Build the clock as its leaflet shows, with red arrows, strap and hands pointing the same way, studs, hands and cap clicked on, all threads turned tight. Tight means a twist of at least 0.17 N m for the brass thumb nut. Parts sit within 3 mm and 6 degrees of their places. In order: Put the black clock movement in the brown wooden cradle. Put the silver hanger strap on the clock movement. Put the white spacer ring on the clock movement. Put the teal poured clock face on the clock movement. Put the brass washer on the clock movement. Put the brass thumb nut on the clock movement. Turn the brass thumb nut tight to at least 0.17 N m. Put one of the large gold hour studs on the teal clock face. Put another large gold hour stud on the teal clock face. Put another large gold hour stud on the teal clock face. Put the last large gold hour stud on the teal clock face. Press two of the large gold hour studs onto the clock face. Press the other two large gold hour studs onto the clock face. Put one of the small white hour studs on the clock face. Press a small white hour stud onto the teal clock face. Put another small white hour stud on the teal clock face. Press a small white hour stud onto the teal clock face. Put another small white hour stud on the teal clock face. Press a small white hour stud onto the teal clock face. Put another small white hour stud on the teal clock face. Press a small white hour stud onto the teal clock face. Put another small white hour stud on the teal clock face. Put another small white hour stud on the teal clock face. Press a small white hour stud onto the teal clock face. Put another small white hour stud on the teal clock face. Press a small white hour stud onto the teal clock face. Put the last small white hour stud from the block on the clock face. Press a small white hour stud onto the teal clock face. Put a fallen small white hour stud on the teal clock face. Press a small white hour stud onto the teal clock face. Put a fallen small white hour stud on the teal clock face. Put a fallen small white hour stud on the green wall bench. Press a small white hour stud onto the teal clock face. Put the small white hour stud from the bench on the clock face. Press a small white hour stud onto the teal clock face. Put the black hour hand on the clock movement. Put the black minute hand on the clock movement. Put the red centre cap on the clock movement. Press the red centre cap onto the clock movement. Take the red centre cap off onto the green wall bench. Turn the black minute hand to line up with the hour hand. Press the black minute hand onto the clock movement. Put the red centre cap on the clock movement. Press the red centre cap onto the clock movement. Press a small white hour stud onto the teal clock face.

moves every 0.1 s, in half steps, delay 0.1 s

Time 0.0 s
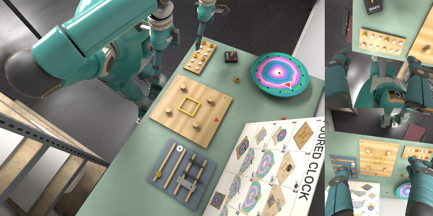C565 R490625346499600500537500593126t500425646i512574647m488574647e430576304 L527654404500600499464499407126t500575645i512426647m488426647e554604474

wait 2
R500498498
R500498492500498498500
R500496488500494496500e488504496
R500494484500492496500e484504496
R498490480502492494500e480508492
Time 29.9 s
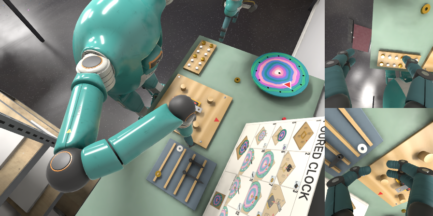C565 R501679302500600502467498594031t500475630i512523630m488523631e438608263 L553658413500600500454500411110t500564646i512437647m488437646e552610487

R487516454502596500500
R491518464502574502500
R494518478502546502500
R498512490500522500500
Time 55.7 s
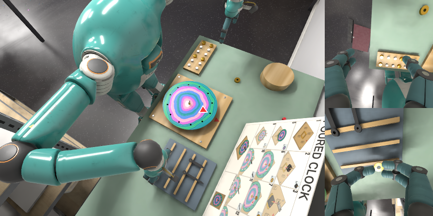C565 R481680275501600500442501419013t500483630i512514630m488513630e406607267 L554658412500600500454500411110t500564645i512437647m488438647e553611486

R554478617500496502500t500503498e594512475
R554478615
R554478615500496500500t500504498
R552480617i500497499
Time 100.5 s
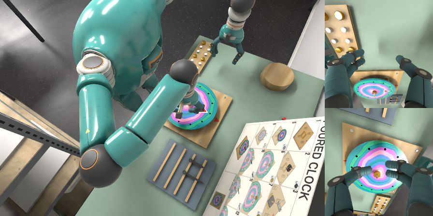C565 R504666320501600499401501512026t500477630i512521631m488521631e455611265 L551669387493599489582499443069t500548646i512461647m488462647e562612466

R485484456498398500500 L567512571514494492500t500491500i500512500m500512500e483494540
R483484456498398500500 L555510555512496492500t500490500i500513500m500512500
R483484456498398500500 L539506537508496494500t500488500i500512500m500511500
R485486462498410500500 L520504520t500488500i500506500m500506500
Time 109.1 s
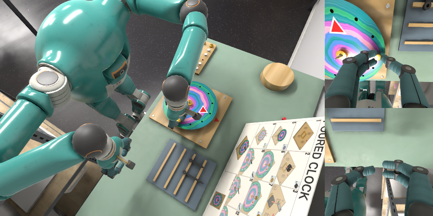C565 R451660277500600500454500411014t500484629i512515630m488516630e380609254 L498673315500600500447500415007t500513645i512488647m488489647e514618388

L500510502
L500504500
hold
hold
Lt500496499i500504499m500503499
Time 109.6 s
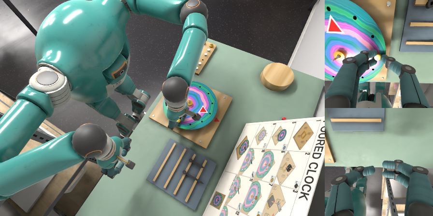C565 R451660277500600500454500411014t500484629i512515630m488516630e380609254 L498674315500600500447500415008t500513646i512488647m488489647e514619388

Lt500499500i500501500m500501500
Lt500501500i500498500m500498500
Lt500503500i500497500m500497500
Lt500504500i500496500m500496500
Lt500506500i500494500m500494500
Li500496500
Lt500502500m500496500
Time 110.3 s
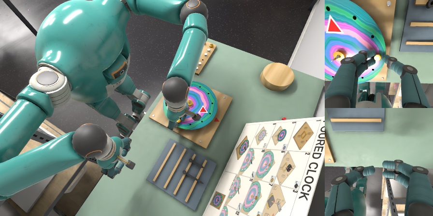C565 R451660277500600500454500411014t500484629i512515630m488516630e380609254 L498675315500600500447500415016t500517646i512484647m488485647e514619388

Lm500497500
hold
L500494500m500500499
L500486500m500501500
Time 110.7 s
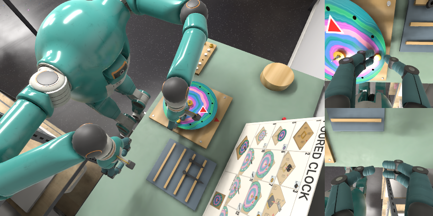C565 R451660277500600500454500411014t500484629i512515630m488516630e380609254 L498675315500600500447500415022t500520646i512481647m488480647e514619388

L502474508500496500500
L506466520500488500500
L515466550500472500500
L525474588500452500500
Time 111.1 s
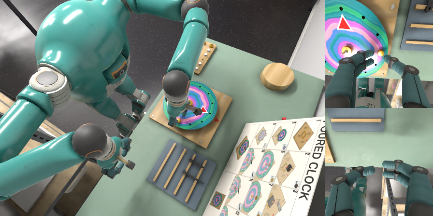C565 R451660277500600500454500411014t500484629i512515630m488516630e380609254 L498669319500600500452500412021t500520646i512481647m488481647e515616390

L532488616500440500500
L534502624500434500500
L534512624500434502500
L534518624502434502500e524496626
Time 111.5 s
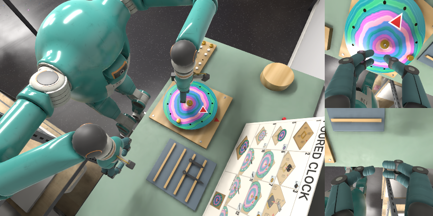C565 R451660277500600500454500411014t500484629i512515630m488516630e380609254 L505667343501600499495499400021t500520646i512481647m488481647e525614411

L532520622502434502500e512496624
L532520622502434500500e502498628
L534520622502434500500e492496628
L534520622500434500500
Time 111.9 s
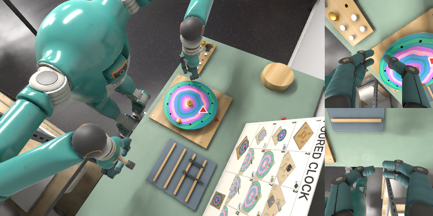C565 R451660277500600500454500411014t500484629i512515630m488516630e380608254 L513671370501600500544499410021t500520646i512481647m488481647e528613439

L532520616500438502500
L530516606502442502500
L523514586502454500500
L517510558500468500500
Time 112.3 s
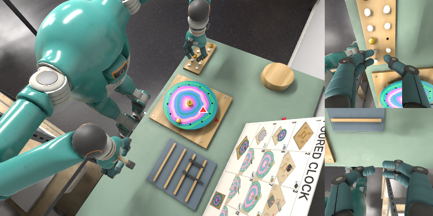C565 R451660277500600500454500411014t500484629i512515630m488516630e380608254 L520675394500600500579500438021t500520646i512481647m488481647e521613466

L510506532500482500500
hold
L500500502
hold
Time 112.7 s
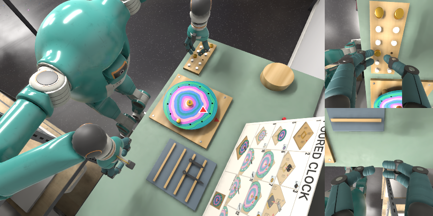C565 R451660277500600500454500411014t500484629i512515630m488516630e380608254 L521676400500600499585500448021t500520646i512481647m488481647e517613475

hold
hold
L500512500
L500524500
L498526502
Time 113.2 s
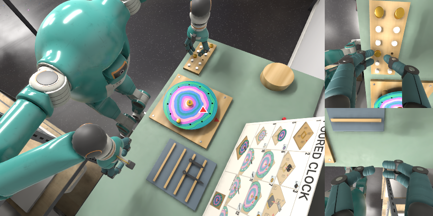C565 R451660277500600500454500411014t500484629i512515630m488516630e380608254 L521678400500600500585500448021t500520646i512481647m488481647e517613474

L500520500
L500512500
hold
hold
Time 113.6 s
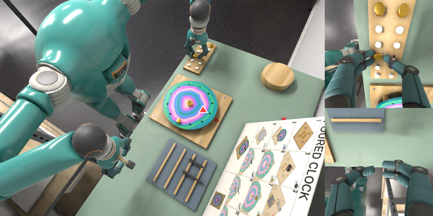C565 R451660277500600500454500411014t500484629i512515630m488516630e380608254 L521681400500600500585500448021t500519646i512481647m488481647e518615474

Lt500495500i500505500m500504500
Lt500494500i500506500m500505500
Lm500505500
Lt500494500i500506500m500505500
Lt500494500i500506500m500505500
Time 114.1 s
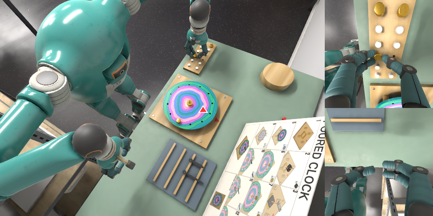C565 R451660277500600500454500411014t500484629i512515630m488516630e380608254 L521681400500600500585499448012t500515646i512486647m488486647e518615474

Lt500499499i500501499m500506499
Lt500496498i500503498m500503499
Lt500492496i500506497m500504498
Lt500489495i500508497m500506497
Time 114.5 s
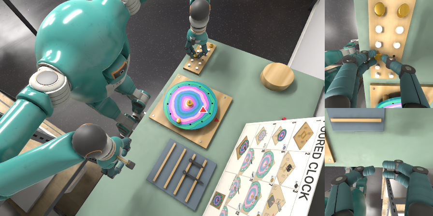C565 R451660277500600500454500411014t500484629i512515630m488516630e380608254 L521681400500600500585499448009t500514646i512487647m488488647e517615474

hold
L500500500t500490496
L500492500t500491497
L500482498
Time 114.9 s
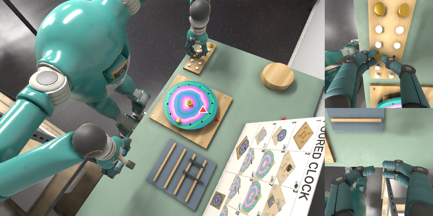C565 R451660277500600500454500411014t500484629i512515630m488516630e380608254 L521682400500600500585500448007t500513645i512488647m488488647e518615474

L502474488500506500500
L504472470502518500500
L507476436502538500500e531496436
L511482404500556500500e541500405
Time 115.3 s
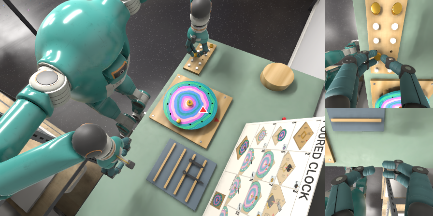C565 R451660277500600500454500411014t500484629i512515630m488516630e380608254 L521677397500600500582500443008t500513646i512488647m488488647e519614471

L512484388500564500500e538504391
L512484386500566500500
L510484386500568500500
L510486386500568500500
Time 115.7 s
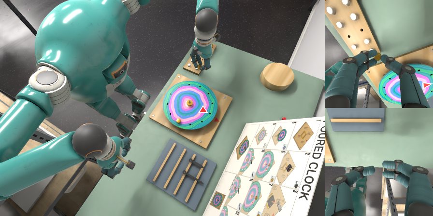C565 R451660277500600500454500411014t500484629i512515630m488516630e380608254 L524673374500600501548501412008t500513646i512488647m488488647e527614449

L512490384498570498500
L512496384498570498500
L512498384500568498500
L510498386500568498500
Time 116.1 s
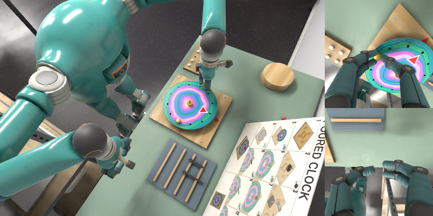C565 R451660277500600500454500411014t500484629i512515630m488516630e380608254 L526671350500600501499501400008t500513646i512488647m488488647e528617424

L510500398498562500500
L511500414498552500500
L509504442498534498500
L505508466498520498500
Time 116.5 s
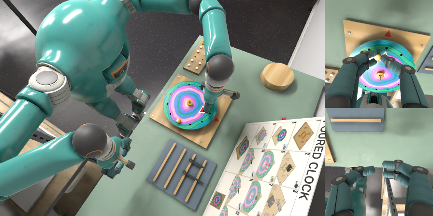C565 R451660277500600500454500411014t500484629i512515630m488516630e380608254 L528671327499600501455500411008t500513646i512488647m488488647e522619401

L504506486498510498500
hold
L500500500
hold
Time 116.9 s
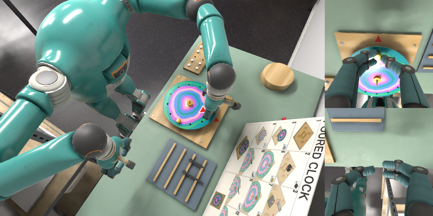C565 R451660277500600500454500411014t500484629i512515630m488516630e380608254 L529672323500600500447500415008t500513646i512488647m488488647e520619397

hold
L500508500
L500514500
L500514500
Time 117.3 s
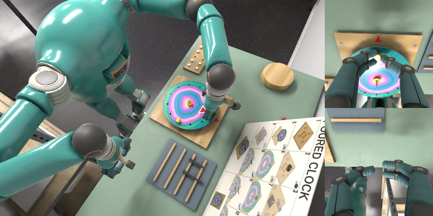C565 R451660277500600500454500411014t500484629i512515630m488516630e380608254 L529673323500600500447500415008t500513646i512488647m488488647e520620397

L500510500
L500508500
hold
hold
